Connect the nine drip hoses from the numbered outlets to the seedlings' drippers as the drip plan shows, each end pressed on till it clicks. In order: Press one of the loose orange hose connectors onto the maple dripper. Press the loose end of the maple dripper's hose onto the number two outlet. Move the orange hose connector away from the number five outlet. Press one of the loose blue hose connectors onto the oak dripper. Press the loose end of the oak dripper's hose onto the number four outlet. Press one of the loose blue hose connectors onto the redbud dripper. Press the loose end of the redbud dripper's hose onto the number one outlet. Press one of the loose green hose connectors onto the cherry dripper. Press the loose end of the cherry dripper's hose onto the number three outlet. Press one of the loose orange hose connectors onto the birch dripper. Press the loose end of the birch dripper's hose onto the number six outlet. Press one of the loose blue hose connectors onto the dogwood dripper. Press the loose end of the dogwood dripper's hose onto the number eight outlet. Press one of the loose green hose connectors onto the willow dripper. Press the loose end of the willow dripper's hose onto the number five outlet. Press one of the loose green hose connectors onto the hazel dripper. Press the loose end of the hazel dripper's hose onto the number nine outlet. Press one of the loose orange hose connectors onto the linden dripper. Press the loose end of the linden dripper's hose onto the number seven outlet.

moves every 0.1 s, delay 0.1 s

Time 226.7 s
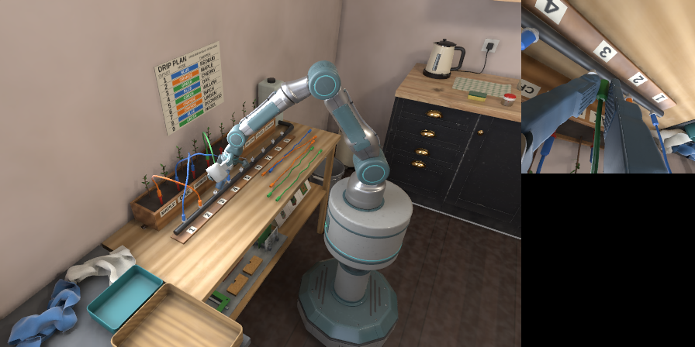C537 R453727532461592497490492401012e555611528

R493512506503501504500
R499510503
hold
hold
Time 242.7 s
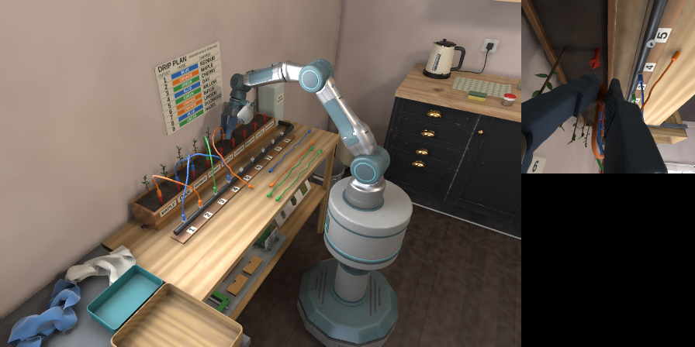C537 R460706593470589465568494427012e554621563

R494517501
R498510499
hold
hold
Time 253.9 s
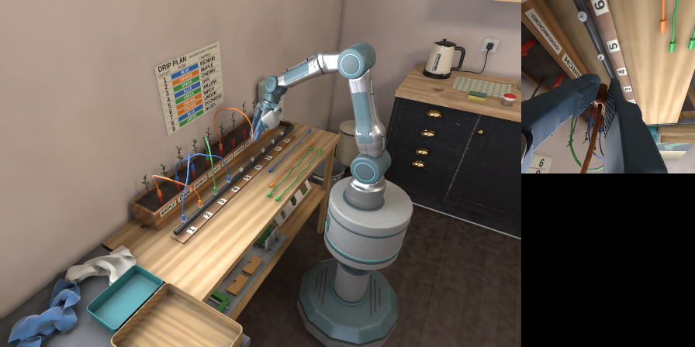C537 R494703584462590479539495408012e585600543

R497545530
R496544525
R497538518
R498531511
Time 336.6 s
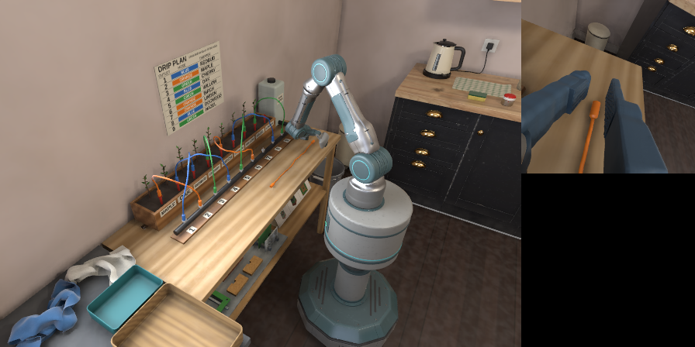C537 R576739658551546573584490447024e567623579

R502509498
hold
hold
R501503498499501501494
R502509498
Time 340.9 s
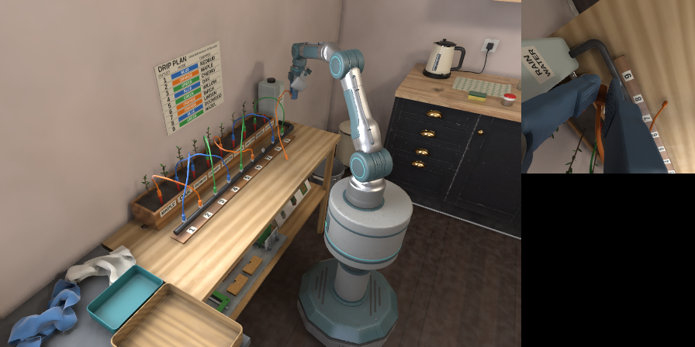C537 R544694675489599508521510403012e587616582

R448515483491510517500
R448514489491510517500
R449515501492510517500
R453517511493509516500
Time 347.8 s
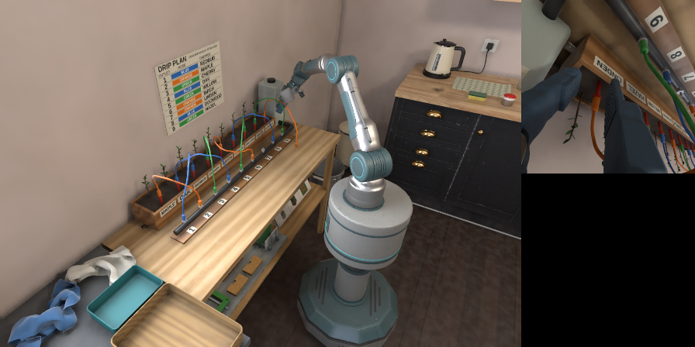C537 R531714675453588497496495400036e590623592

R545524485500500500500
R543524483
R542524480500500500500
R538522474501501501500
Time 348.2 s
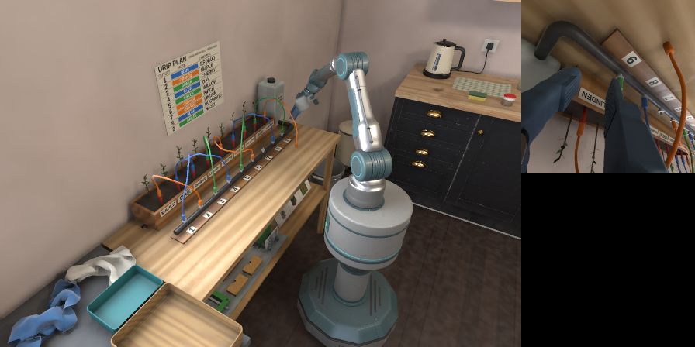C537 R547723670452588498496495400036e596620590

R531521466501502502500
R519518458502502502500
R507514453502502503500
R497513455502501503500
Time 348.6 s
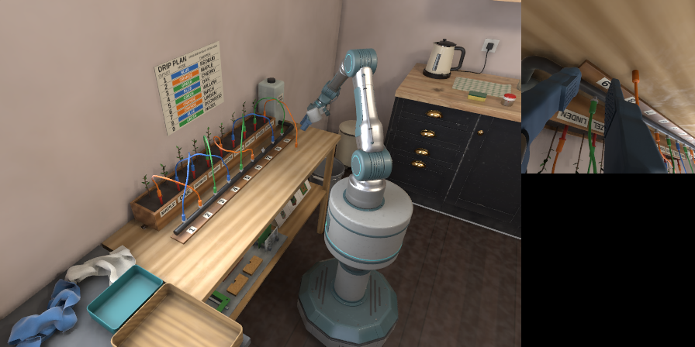C537 R560733655449586501494498400036e602614583

R491515465501501503500
R488517477501501502500
R488517488
R492512494
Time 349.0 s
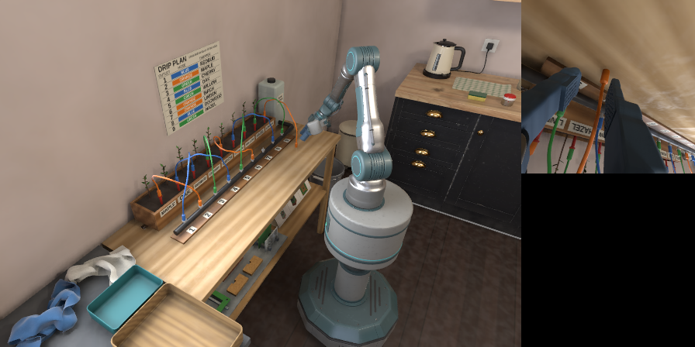C537 R556740643445584504492500400036e600613581

R496505497
hold
hold
hold
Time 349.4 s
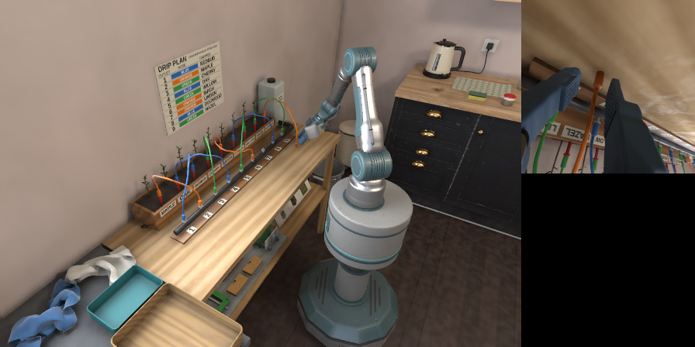C537 R554743642445584504492499400036e600613582

R493499500
R486499501
R482499501
R484499501
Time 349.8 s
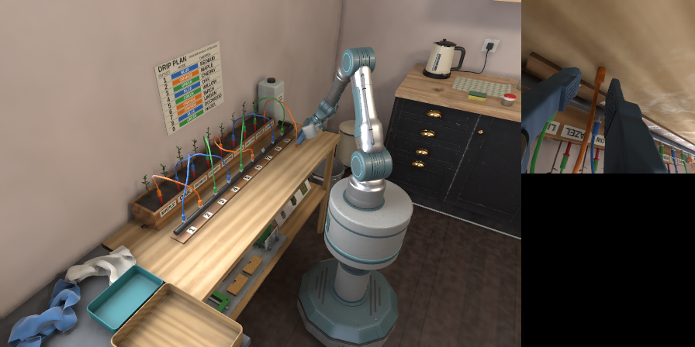C537 R549743643446584504492499400036e597614582

R490499500
hold
R500498499
R501498499500500500464
hold
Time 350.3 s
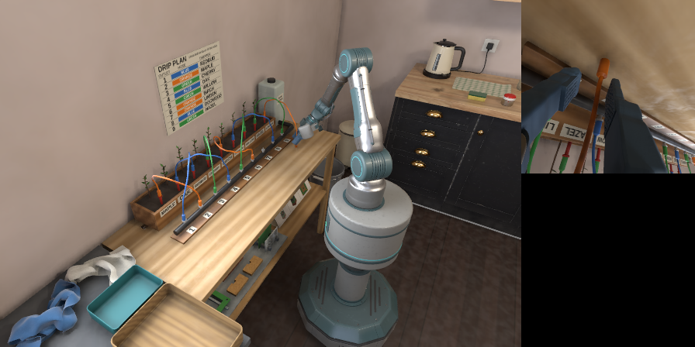C537 R546743643445584504492499400036e596614583

hold
hold
hold
hold
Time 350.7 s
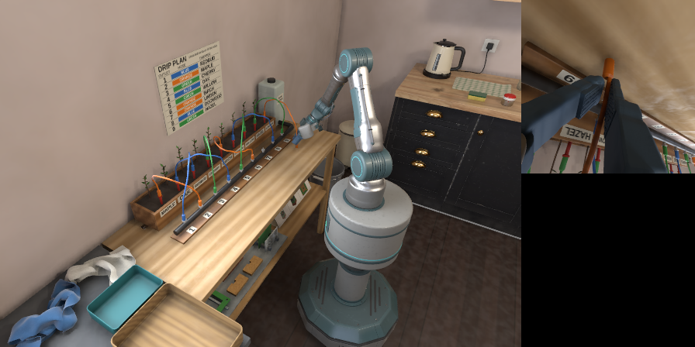C537 R546743643446584504492499400005e596614583

hold
hold
hold
hold
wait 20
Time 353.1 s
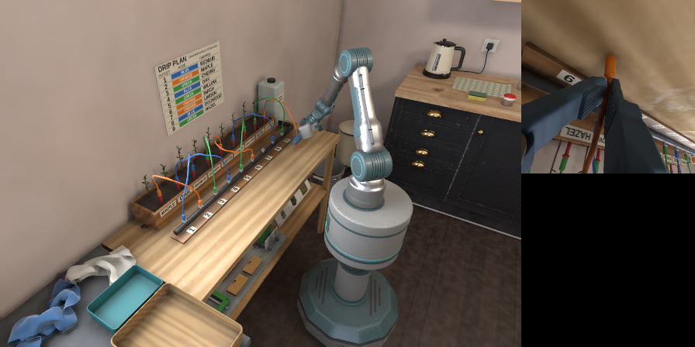C537 R546743643446584504492499400004e596614583

hold
hold
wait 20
R500490499
R500481499
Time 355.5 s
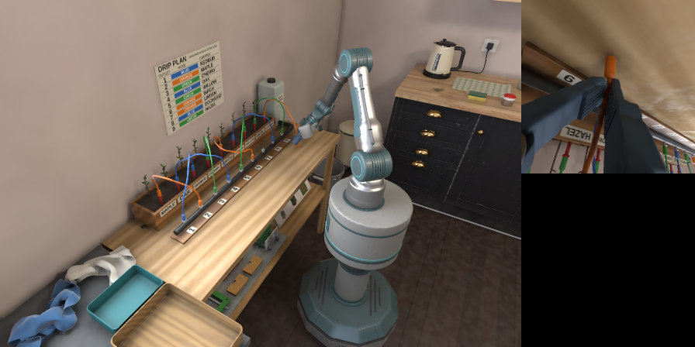C537 R546743643446584504492499400004e596614583

R500472498
R500469498
R501469499498500498500
R502474499496500495500
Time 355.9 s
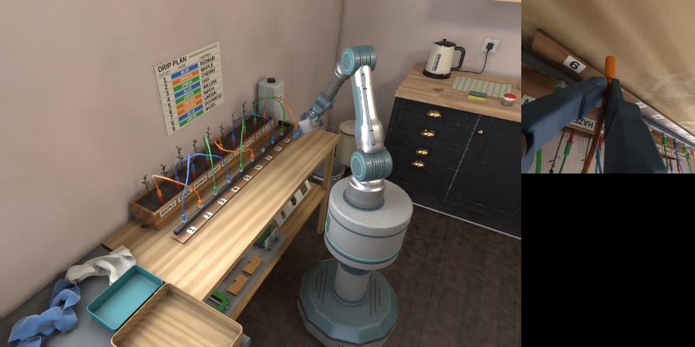C537 R546732643446584504492499400004e597609575

R504488498493500491500
R506501497491499487500
R508508497490499485500
R508508497490499484500
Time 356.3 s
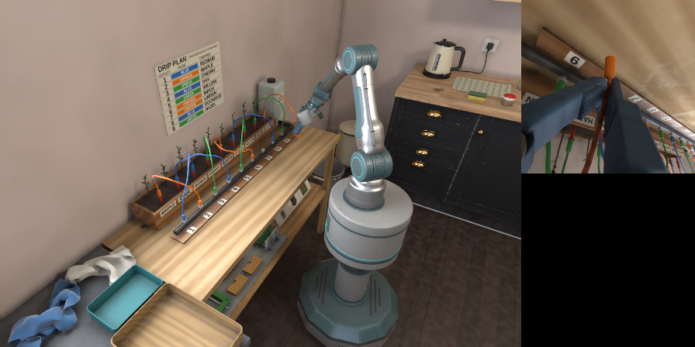C537 R548728642456590496491491401004e596609575

R508508497490499484500
R508508497490499484500
R508507497490499485500
R508507496490499485500
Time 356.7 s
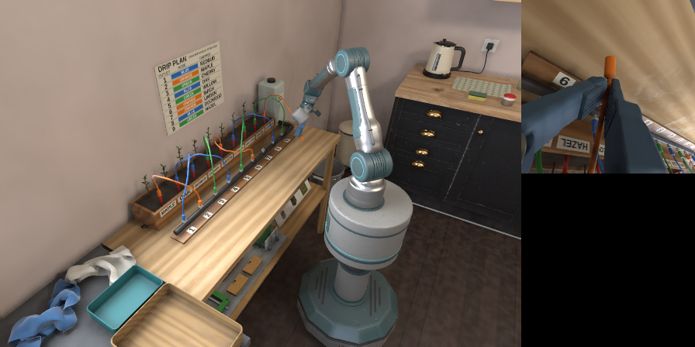C537 R551732641479596480489478403004e589615582

R507510497492499486500
R505514498494499489500
R503517498496500493500
R502519498497500497500
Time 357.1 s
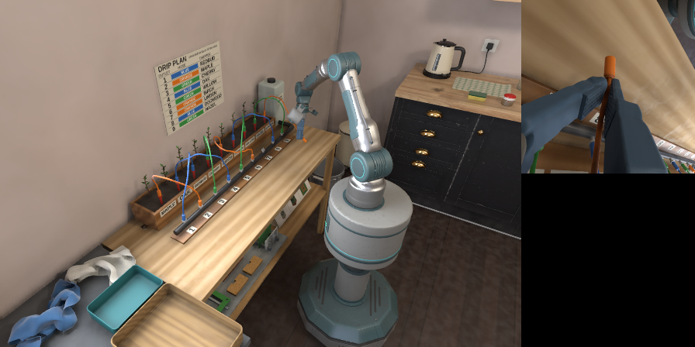C537 R553738641496595470485469406004e584622588

R501519499499500499500
R500516499
R500509499
hold
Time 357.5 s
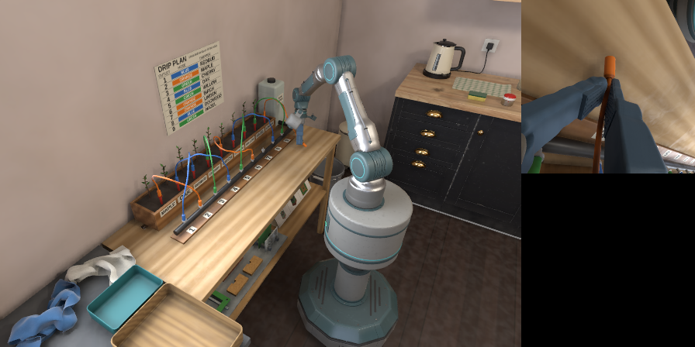C537 R553745641498595468484468407004e583625592

hold
hold
R501498498500500500520
hold
hold
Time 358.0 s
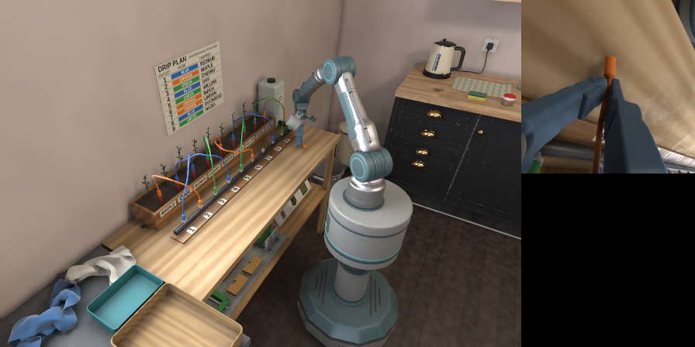C537 R553745641498595468484468407004e583625592

hold
hold
hold
R504497499
R510493499
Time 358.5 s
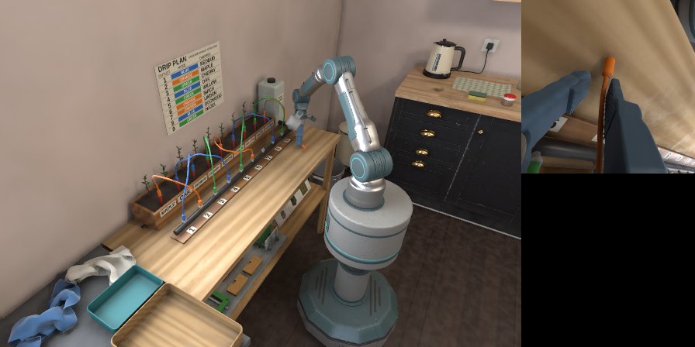C537 R553745641498595468484468407024e583625592

R517489499
R522485498
R522485498
R519487498
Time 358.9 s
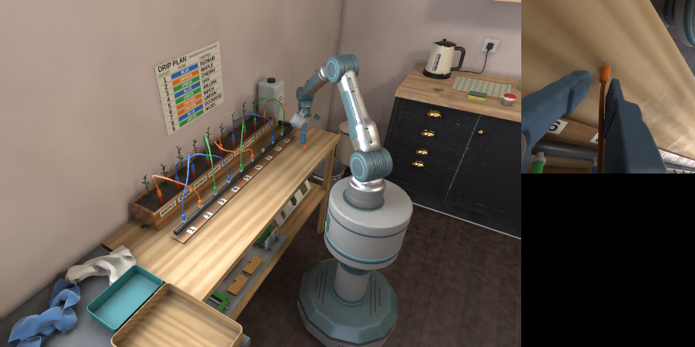C537 R560741640498595468484468407024e587621589

R513491498
R507495498
hold
hold
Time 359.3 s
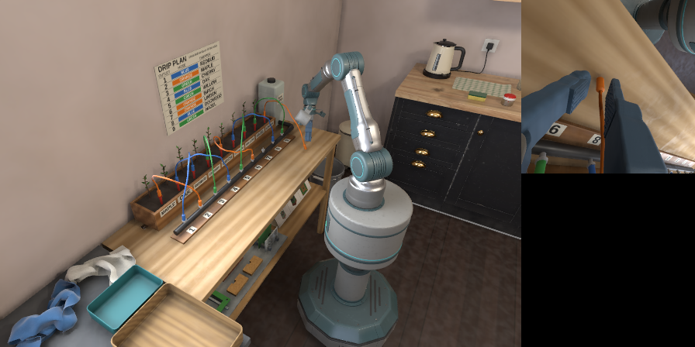C537 R565738640498595468484468406024e589620588

hold
hold
hold
hold
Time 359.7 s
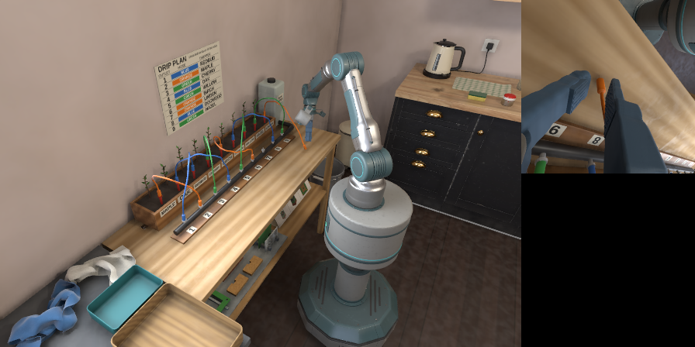C537 R565738640498595468484468407024e589620588

hold
hold
hold
hold
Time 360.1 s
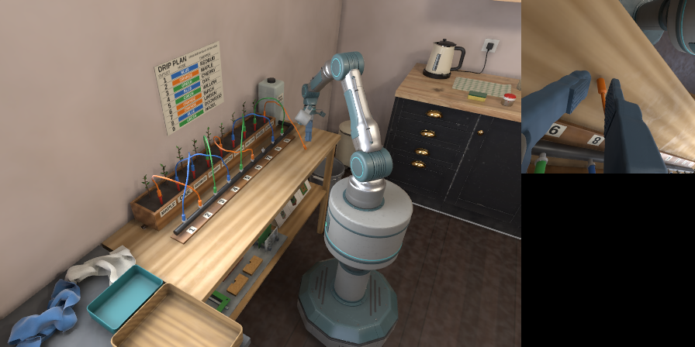C537 R565738640498595468484468407024e589620588

hold
R502502498503498501500
R503507496507496502500
R505512493511495502500
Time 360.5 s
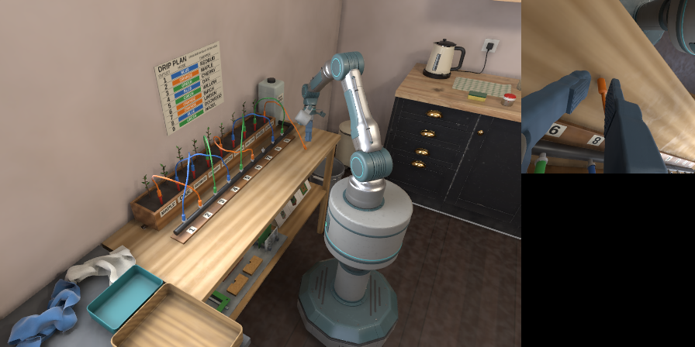C537 R565739640498595469485469406024e589620588

R506515492513494503500
R505514493511495503500
R504511495508496502500
R502506497505498501500
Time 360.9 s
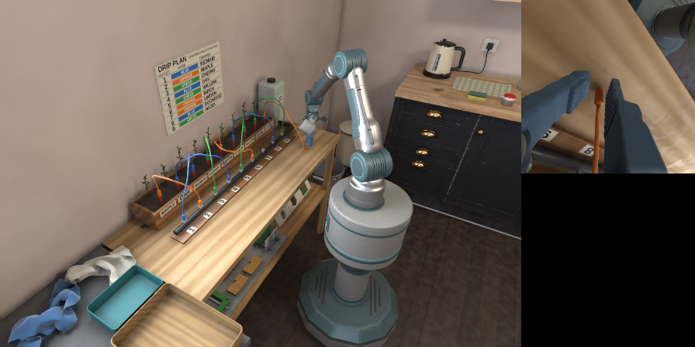C537 R567745637496599485494485401024e591615582

hold
R501498499
hold
hold
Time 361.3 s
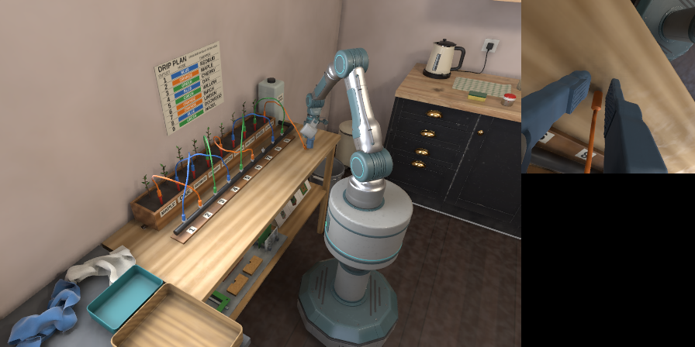C537 R567747637496599488495488401024e591615581

R497499500502498496500
R494500500504496492494
R490502499504495491500
R490503499503496494500
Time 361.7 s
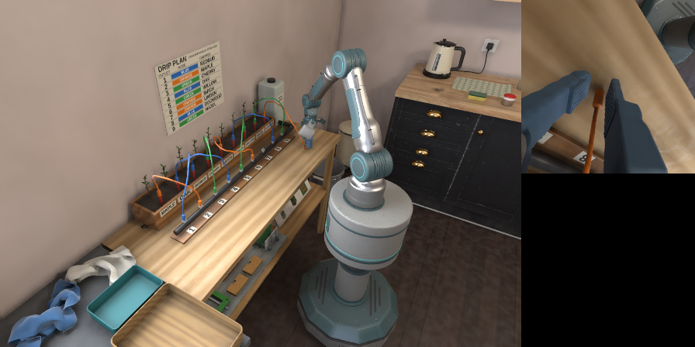C537 R565747637503600491498491400024e589615581

R491504499502498497500
R493504499
R496502499
hold
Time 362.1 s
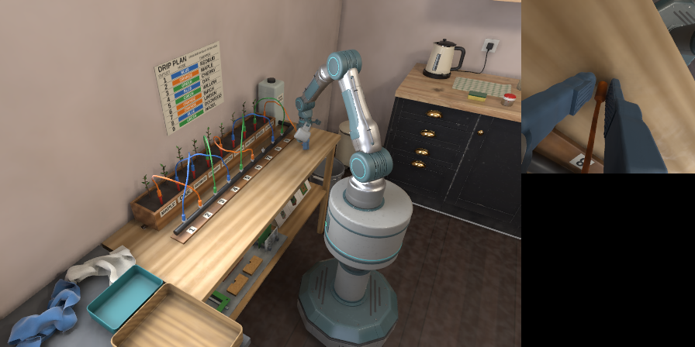C537 R562749637508600494501494400018e584616581

hold
R501498498500500500482
hold
hold
R500499499
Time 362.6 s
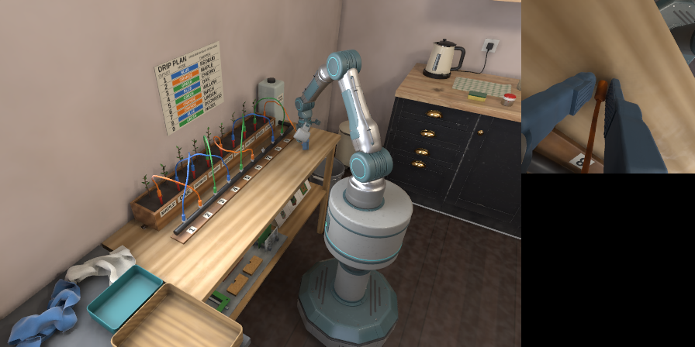C537 R562749637508599493500493400014e584616581

hold
hold
hold
hold
R501489500
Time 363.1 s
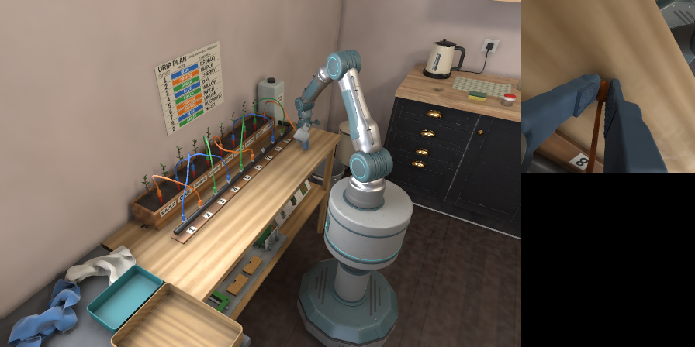C537 R561749637508599493500493400012e584616581

R503477502500501502500
R507465510501505506500
R511458519502508510500
R513453525503510514500
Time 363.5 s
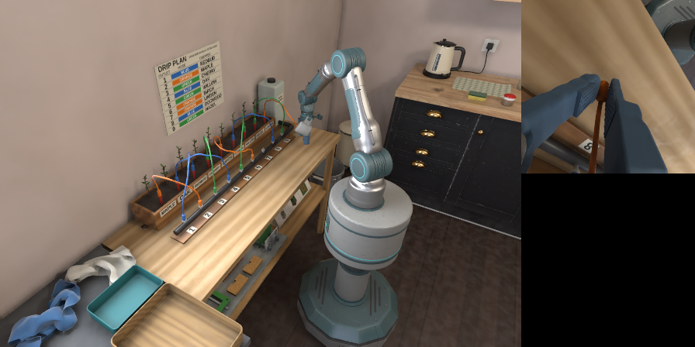C537 R564737641500600495495495400012e590612577

R513451524504511515500
R507447519505512516500
R499443511504512515500
R491442502504510514500
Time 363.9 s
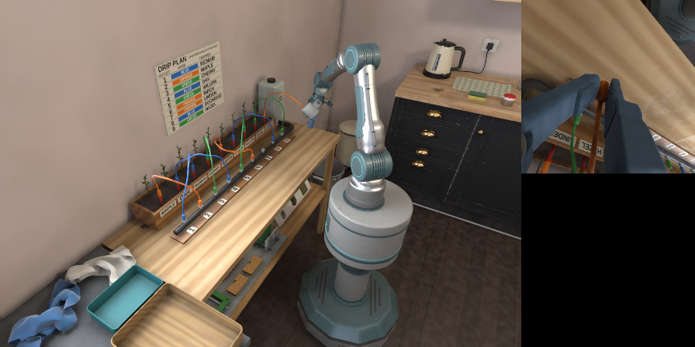C537 R567719649480598501482497402012e598607571

R485444494503509513500
R478449485503508512500
R472456477503507511500
R466471468502505508500
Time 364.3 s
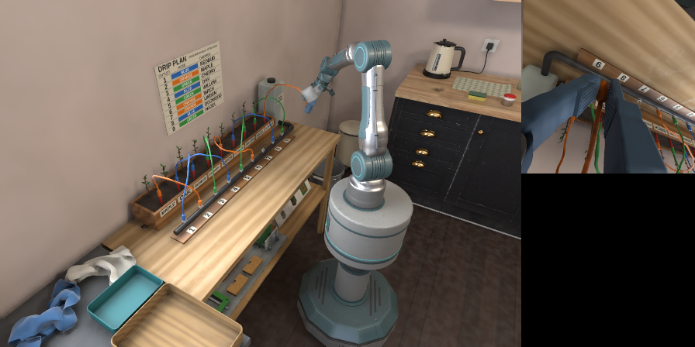C537 R560697646464593509470498405012e603600557

R462485462501503505500
R461498459500501503500
R461506459
R462514461
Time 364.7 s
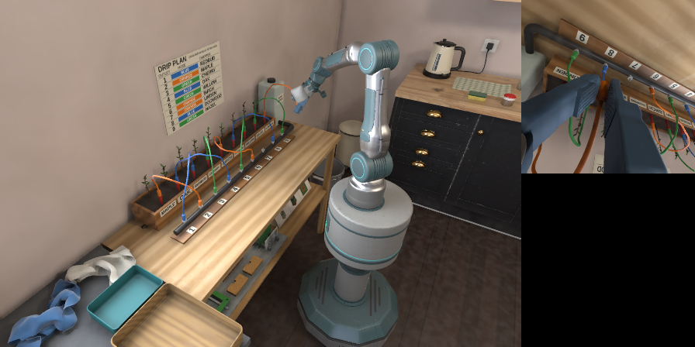C537 R542693629459590512466497406012e603596541

R462521464
R463530469
R465537475
R466542482
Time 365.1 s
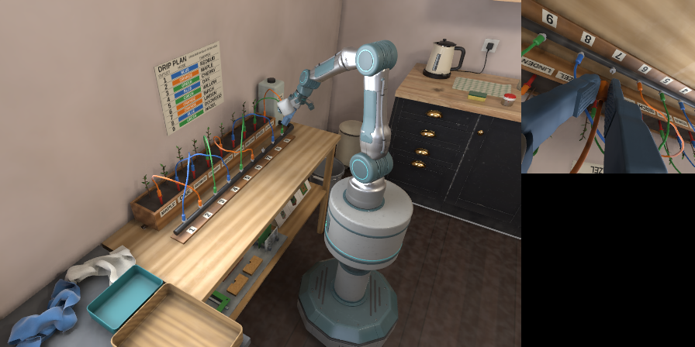C537 R526705617459590512466497406012e598597542

R466543489
R462537500
R459531509500500500500
R466526512
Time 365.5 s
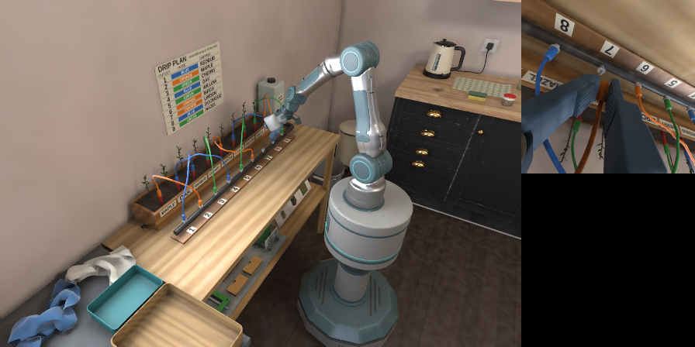C537 R511720616459591512466497406012e586602553

R476525511
R488522507
R495520503
R499512500
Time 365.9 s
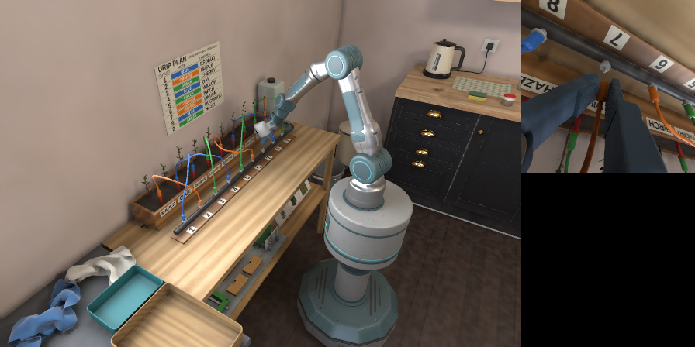C537 R504729619459591511466496406012e579606559

R501504499
hold
hold
hold
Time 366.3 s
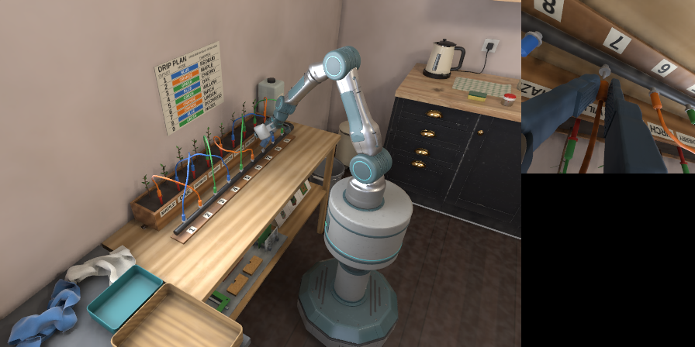C537 R504731619459590512466497406012e577607561

R500501500
R500503501501500500500
R500505501
R501505500
R501505499
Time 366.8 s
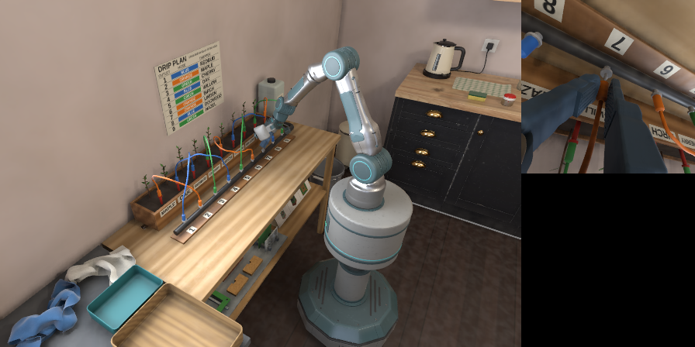C537 R504733620459590512466497406012e576608562

R501505498
R501505498
R501505499
R501505500
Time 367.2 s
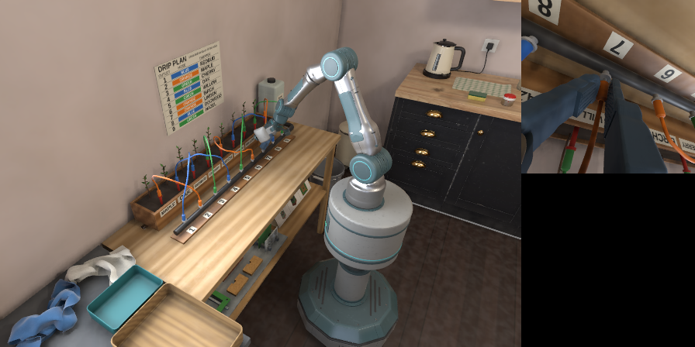C537 R504736620459590512466497406012e575609563

R501506500
R501507500
R501508500
R501509500
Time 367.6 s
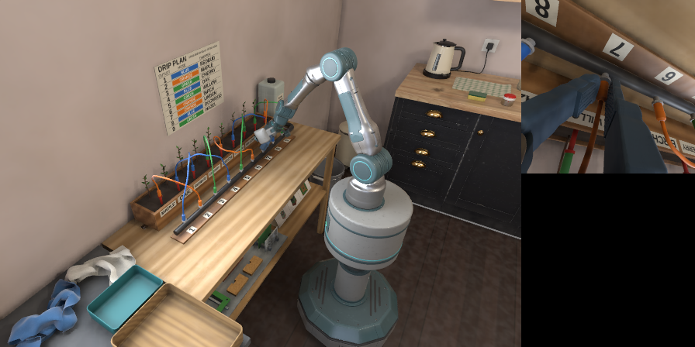C537 R504737620458590513466497406012e574610564

R501509500
R501499500
hold
hold
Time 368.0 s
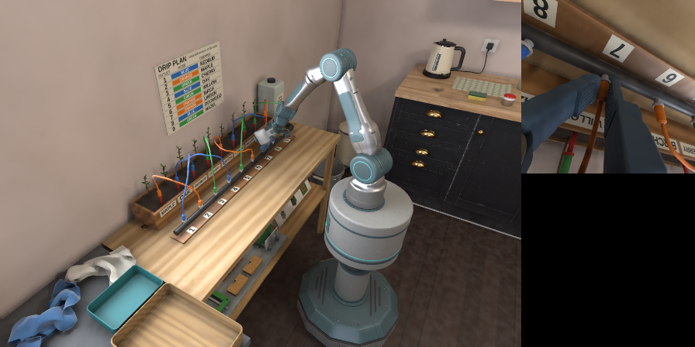C537 R504737620459590512466497406012e574610563

hold
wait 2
R501498500
R501496500
hold
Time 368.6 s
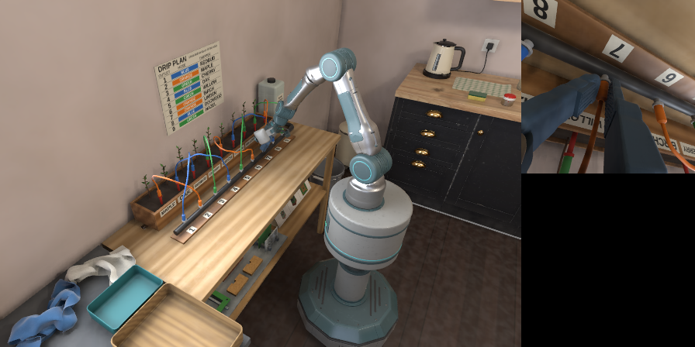C537 R504737620459590512466497406012e574610564

hold
R501498499
hold
R501498499500500500500
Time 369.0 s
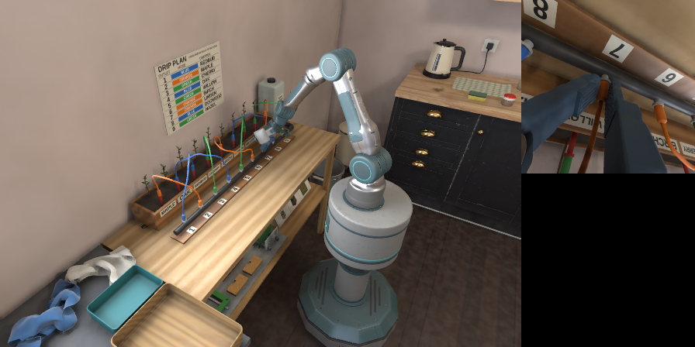C537 R504737620459590512466497406012e574610563

hold
hold
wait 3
R501499499501500500514
R501499499501500500512
